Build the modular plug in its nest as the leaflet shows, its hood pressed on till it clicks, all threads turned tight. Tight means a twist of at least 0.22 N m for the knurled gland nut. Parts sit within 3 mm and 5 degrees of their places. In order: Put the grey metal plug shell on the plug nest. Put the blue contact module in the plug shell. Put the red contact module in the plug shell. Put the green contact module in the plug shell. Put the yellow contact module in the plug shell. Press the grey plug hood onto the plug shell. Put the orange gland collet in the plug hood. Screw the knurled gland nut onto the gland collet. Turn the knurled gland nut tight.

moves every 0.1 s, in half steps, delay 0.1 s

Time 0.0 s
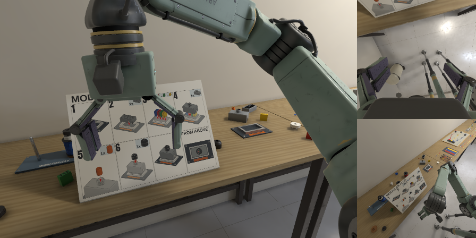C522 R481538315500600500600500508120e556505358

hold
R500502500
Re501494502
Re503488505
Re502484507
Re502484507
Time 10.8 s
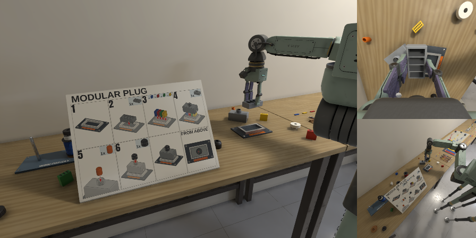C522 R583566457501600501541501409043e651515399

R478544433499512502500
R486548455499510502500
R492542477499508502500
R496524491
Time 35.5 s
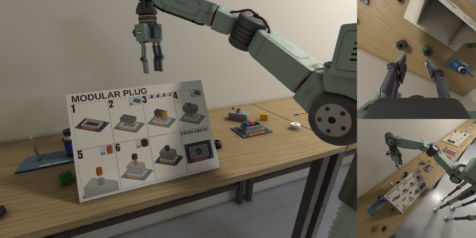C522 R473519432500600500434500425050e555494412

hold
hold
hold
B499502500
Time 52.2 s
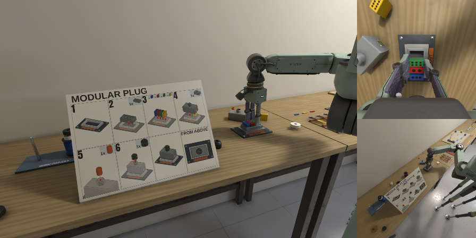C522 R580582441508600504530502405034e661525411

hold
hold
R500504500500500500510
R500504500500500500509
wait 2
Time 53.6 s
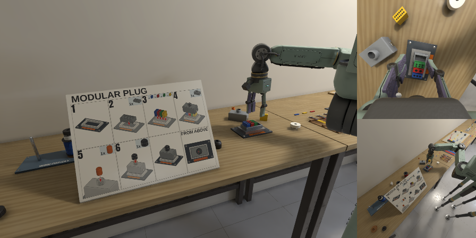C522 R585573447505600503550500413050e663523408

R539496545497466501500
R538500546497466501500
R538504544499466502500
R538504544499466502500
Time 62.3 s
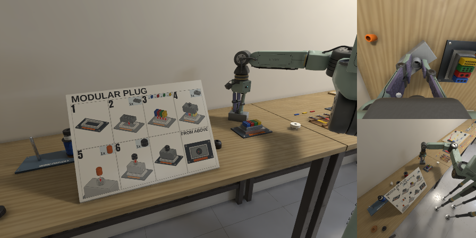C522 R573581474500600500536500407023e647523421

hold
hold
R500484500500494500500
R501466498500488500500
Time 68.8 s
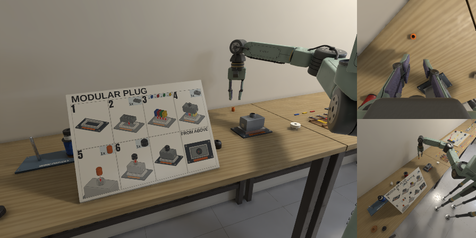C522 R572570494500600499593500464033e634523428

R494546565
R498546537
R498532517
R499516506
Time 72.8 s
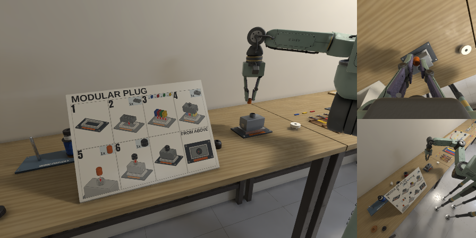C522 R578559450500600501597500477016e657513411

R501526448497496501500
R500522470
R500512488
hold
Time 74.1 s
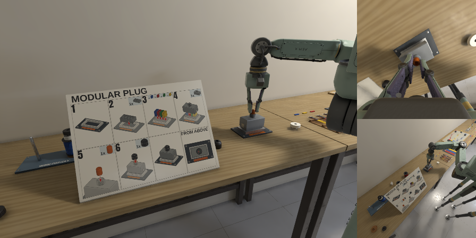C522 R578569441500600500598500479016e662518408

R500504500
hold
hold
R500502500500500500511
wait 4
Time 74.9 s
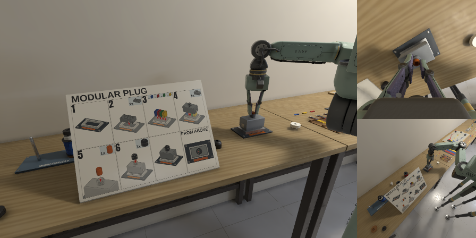C522 R578570441500600500598500479016e662518408

hold
hold
hold
R497494498501500498525
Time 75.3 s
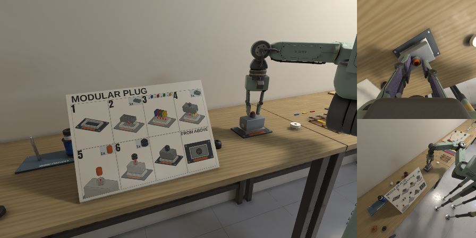C522 R578571441500600500598500479027e662519408

R490482492501498498500
R472482480500492500500
R450492463499488502500
R431502451500484500500
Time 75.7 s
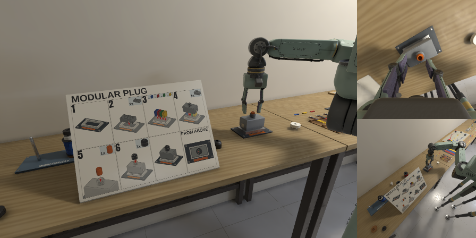C522 R574568437500600500598500483050e660517409

R423506446500482500500
R423508446500484500500
R421510445500482500500
R422514443499482502500
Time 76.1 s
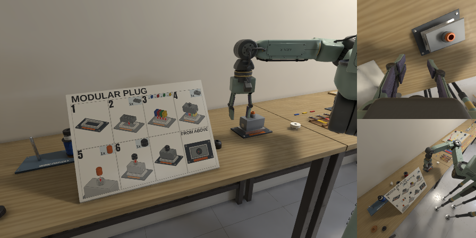C522 R557569426500600501600500495052e649514418

R422516443497482501500
R427520446500482500500e423490533
R431526451500484500500
R446530461499486502500
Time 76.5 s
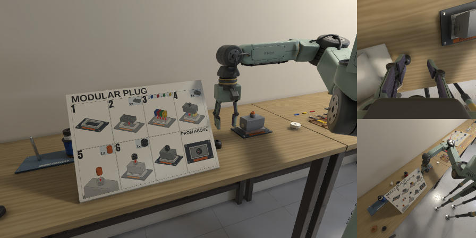C522 R541573414501600501600499509052e632513426

R463532475499488502500
R483524489
R493512496499498502500
hold
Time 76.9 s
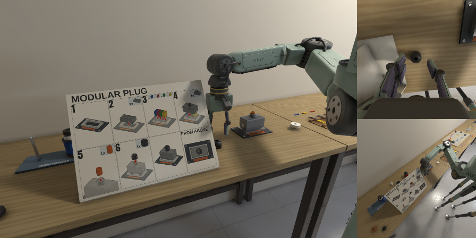C522 R534579409501600500599499516052e621514430

hold
hold
R501514498
R501530498
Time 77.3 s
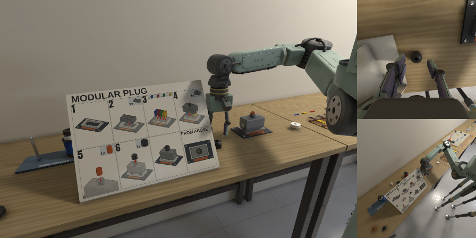C522 R533579409500600500599500516052e621515430

R501534498
R500530500
R500530500
R500528500502500501474
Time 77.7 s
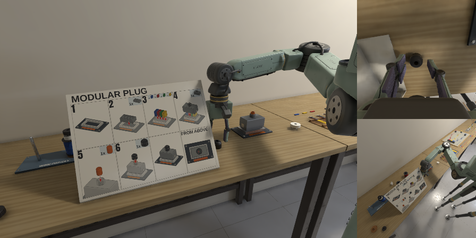C522 R534587409500600500599500516052e621518431

R500518500
R500508500
hold
hold
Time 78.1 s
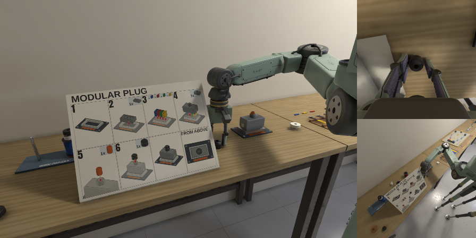C522 R534590409500600500599500516037e621519431

R500500500
hold
R500500500500500500492
hold
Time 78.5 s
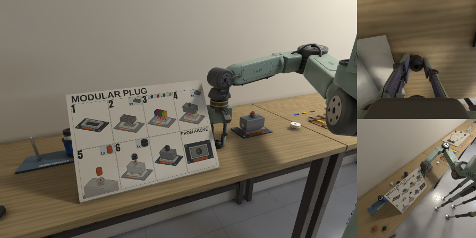C522 R534590409500600500599500516032e621519431

hold
R500478500500494500500
R502452501500488500500
R507430504498480499500
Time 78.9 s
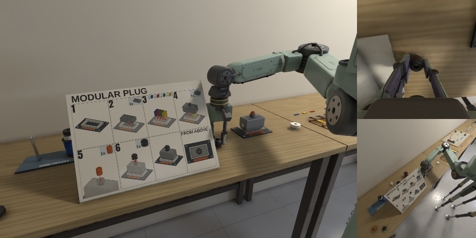C522 R534587409499600500598500519032e621519431

R515416510498474499500
R528410520500468500500
R543416530501466498500
R556432543501466498500
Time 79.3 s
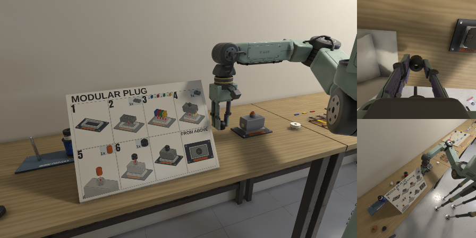C522 R538568412499600500592501539032e626513428

R569450552501468498500
R582468559498466499500e576520471
R583486560498466499500e578502458
R582498562501466498500e572504457
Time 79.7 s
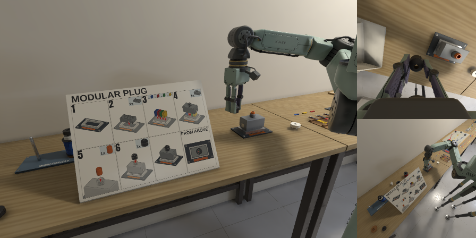C522 R554559423499600499579501561032e641515423

R585504561501468498500e565518461
R580512558501470498500e560508458
R570518550501472498500e548506463
R550522537503476499500e534516475
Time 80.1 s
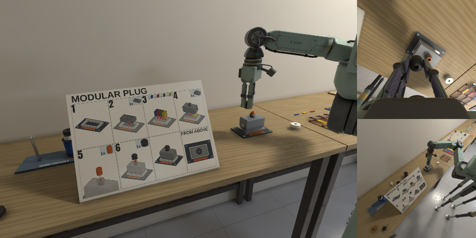C522 R572560436500600499562501578032e656517413

R532528525503482499500
R515518510501490498500
R503506502
R500500500500500500500
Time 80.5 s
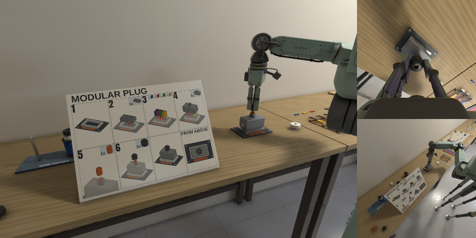C522 R578564441500600500553500585032e661521410

hold
R499502502500500500504
R499512502
R501524503500502500500
R502526501500512500500
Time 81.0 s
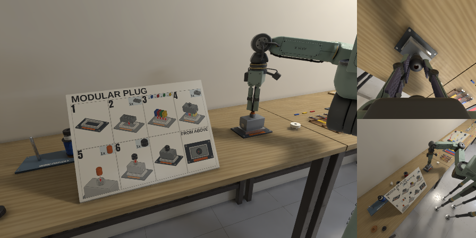C522 R578565441500600500553500585032e661521410

R500520500499524502500
R500516500500536500500
R500510500500542500500
R500508500500538500500
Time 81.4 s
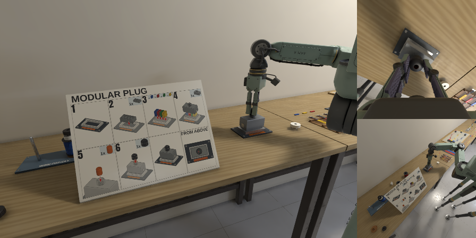C522 R578570441500600500566500575032e662522410

R500508500500534500500
R500506500500544500500
R500506500500562500500
R500506500500586500500
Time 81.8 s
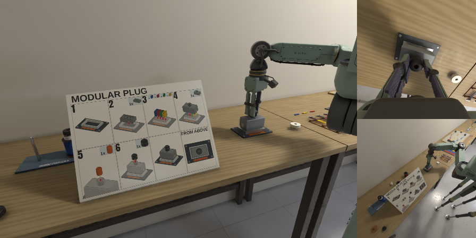C522 R578571441500600500586500551032e662520409

R500506500500602500500
R499506502500612500500
R499506502500614500500e496458486
R499506502500616500500
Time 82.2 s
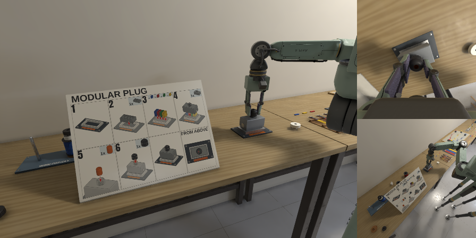C522 R578571441500600500598500482032e662514407

R499506502500612500500e500488496
R501506503500616500500e501496498
R502506501500614500500e503502499
R502506501500614500500e503504499
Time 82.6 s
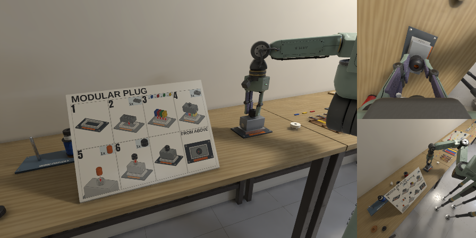C522 R578571441500600500550500413032e661509405

R502506501500612500500e502508501
R502506501500612500500e502506501
R502506501500612500500e501498498
R502506501500612500500e502504501
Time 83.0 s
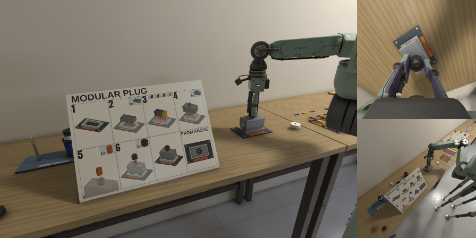C522 R578571441500600500467500405032e661509405

R502506501500616500500
R502506501500616500500e502506501
R502506501500614500500e503504499
R502506501500614500500e502508501
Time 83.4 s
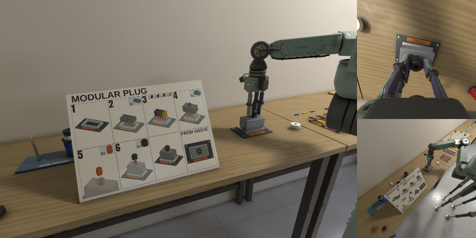C522 R578571441500600500408500462032e661509405

R502506501500614500500e503502499
R502506501500616500500e503502499
R502506501500614500500e503502499
R500506500500612500500e498496499
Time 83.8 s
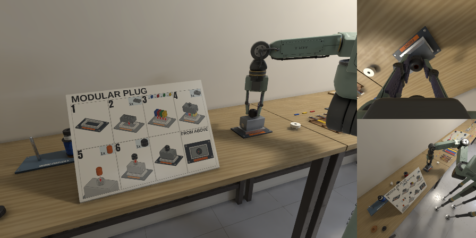C522 R578571441500600500411500546032e661509405

R500506500500616500500e502504501
R500506500500614500500
R500506500500606500500e498478492
R500506500500568500500
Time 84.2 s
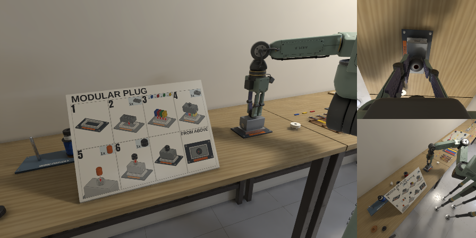C522 R578571441500600500475500597032e661508405

R500506500500524500500
hold
hold
R500506500500498500510
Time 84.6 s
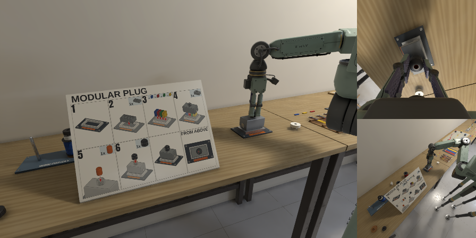C522 R578571441500600500506500600032e660505404

R500506500500498500509
hold
hold
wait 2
R500498500500492500500
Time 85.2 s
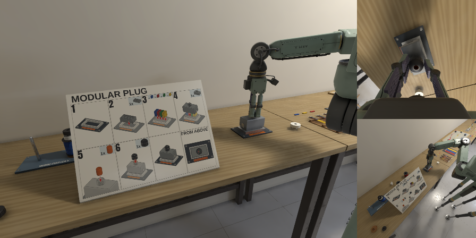C522 R578572441500600500505500600041e660505404

R500496500500454500500
R500496500500412500500
R500498500500390500500
R500500500500388500500e507544513
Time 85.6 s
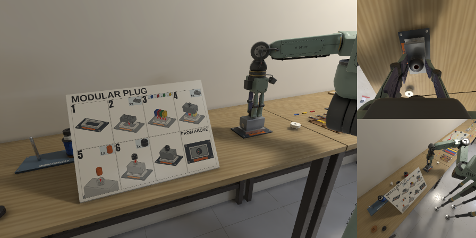C522 R578572441500600500472500596041e661508405

R500500500500388500500
R500500500500386500500
R500500500500386500500
R500500500500390500500
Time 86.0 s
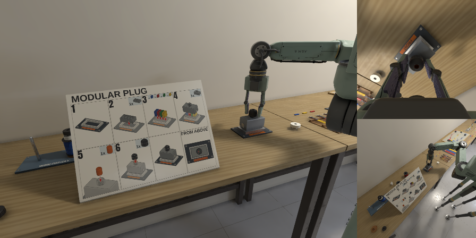C522 R578571441500600500409500542041e662517408

R500500500500388500500
R500500500500388500500
R500500500500388500500e498506503
R500502500500386500500
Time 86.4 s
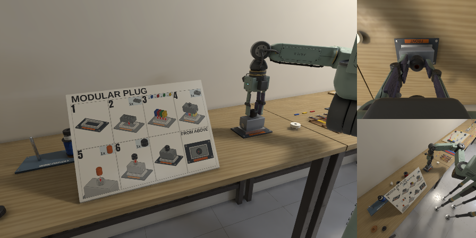C522 R578571441500600500408500461041e662524410

R500500500500390500500e502506501
R498500499500386500500e502490497
R500500500500388500500
R500500500500390500500
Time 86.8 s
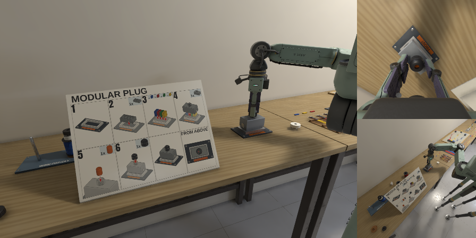C522 R578571441500600500469500405041e662523410

R500500500500388500500e501494498
R500500500500388500500
R500500500500386500500e499504502
R500502500500386500500e502492497
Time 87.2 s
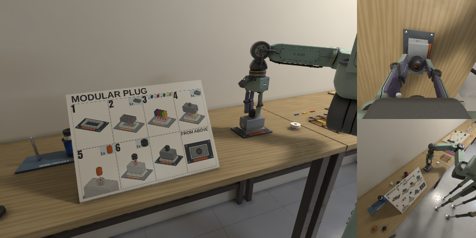C522 R578571441500600500550500413041e662524410

R500500500500388500500
R500498500500398500485
R500500500500436500500
R500502500500476500500
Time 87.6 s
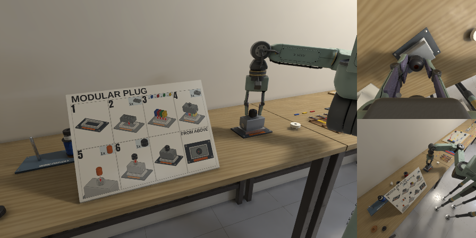C522 R578571441500600500597500477041e662526410

hold
hold
hold
R500500500500500500492
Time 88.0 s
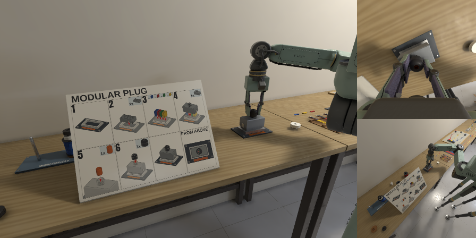C522 R578571441500600500599500488032e662527411

hold
R500500500500508500500
R500502500500548500500
R500502500500590500500
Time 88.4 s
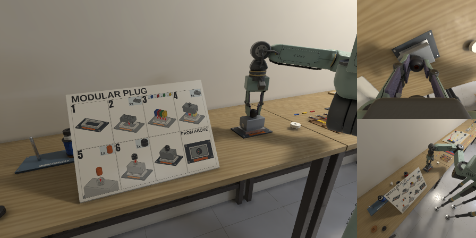C522 R578571441500600500599500486032e662527411

R500504500500608500500e504466489
R500504500500614500500
R500506500500612500500
R500506500500614500500
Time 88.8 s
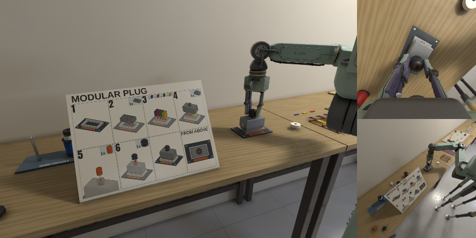C522 R578571441500600500563500422032e662520409

R500506500500614500500
R499506502500612500500
R499506502500612500500
R499506502500616500500e500488496
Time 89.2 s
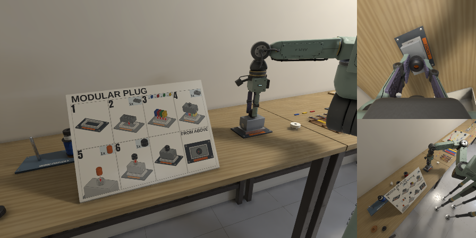C522 R578572441500600500483500401032e661512406

R500506500500616500500e501498498
R500506500500612500500e500502500
R502506501500614500500e501500498
R501506503500612500500e501498498
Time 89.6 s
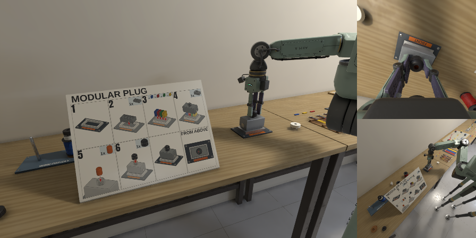C522 R578572441500600500414500450032e661509405

R502506501500614500500e502506501
R502506501500614500500
R502506501500614500500e502506501
R502506501500612500500e502504501
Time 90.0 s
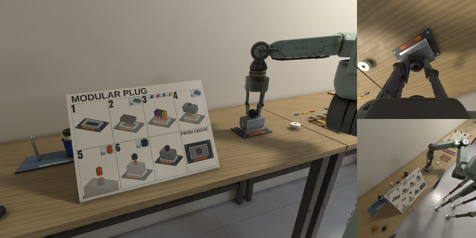C522 R578572441500600500405500532032e661508405

R502506501500612500500e501508503
R502506501500616500500e500502500
R502506501500614500500
R502506501500606500500
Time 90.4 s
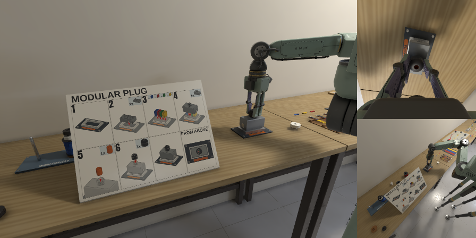C522 R578572441500600500461500592032e661509405

R502506501500564500500
R502504501500526500500
hold
hold
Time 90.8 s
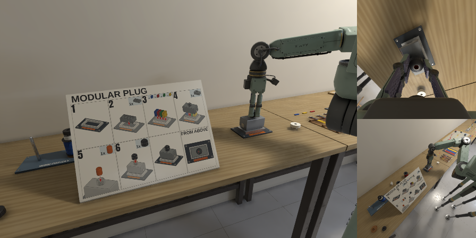C522 R578572441500600500512500599032e660503403

R502504501500498500510
R502504501500498500509
hold
hold
